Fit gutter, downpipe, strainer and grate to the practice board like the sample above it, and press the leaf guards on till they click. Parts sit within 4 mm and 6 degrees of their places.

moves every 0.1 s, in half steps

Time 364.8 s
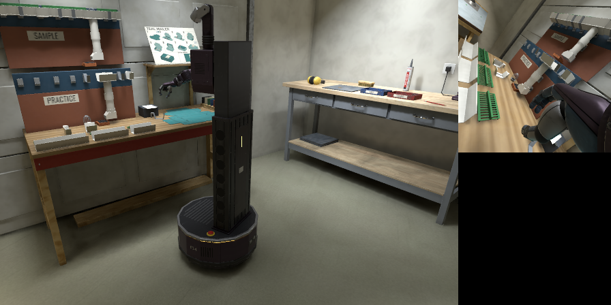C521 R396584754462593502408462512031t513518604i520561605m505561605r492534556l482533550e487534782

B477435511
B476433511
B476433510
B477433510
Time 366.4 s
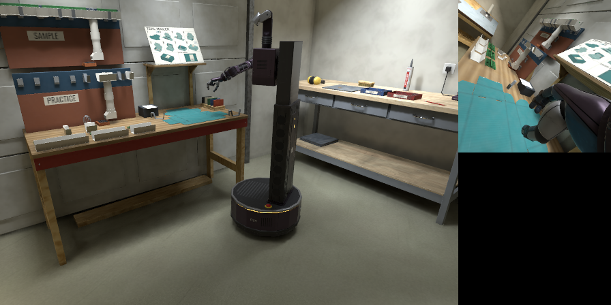C521 R471584819462593497407462501031t513518604i520561605m505561605r492534556l482533550e558534858

B484453508
B484457507
B485460506
B487463506
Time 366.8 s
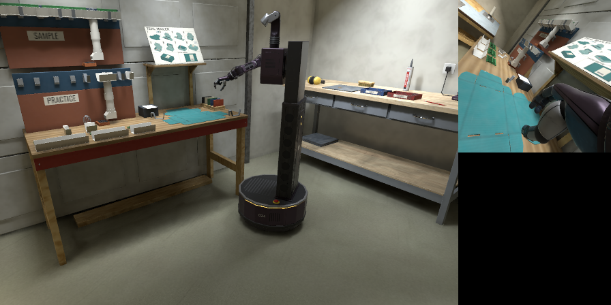C521 R483584831462593496407462499031t513518604i520561605m505561605r492534556l482533550e570534873

B489467505
B490471505
B491475504
B492479504
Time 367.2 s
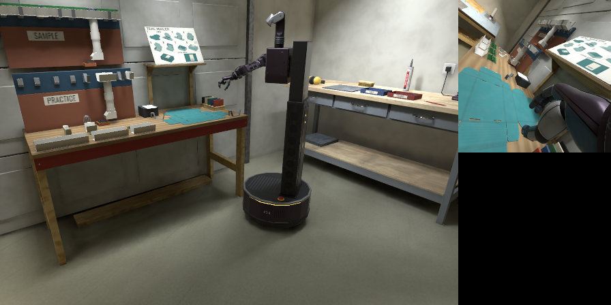C521 R490584839463593496407462498031t513518604i520561605m505561605r492534556l482533550e578534883

B493482503
B495487502
B497491501
B498495501
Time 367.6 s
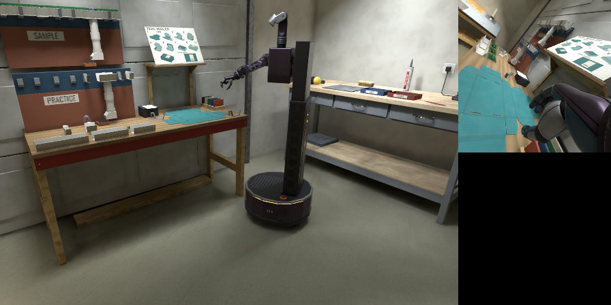C521 R494584842463593496407462497031t513518604i520561605m505561605r492534556l482533550e581534887

hold
hold
R521514492500492500500
R544532483501484501500
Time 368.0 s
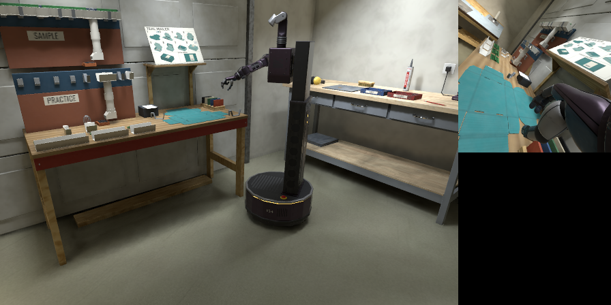C521 R497586841463593494408462493031t513518604i520561605m505561605r492534556l482533550e583535888

R565546478501476501500
R575552473501472501500
R579556471501470501500
R579558471501468501500
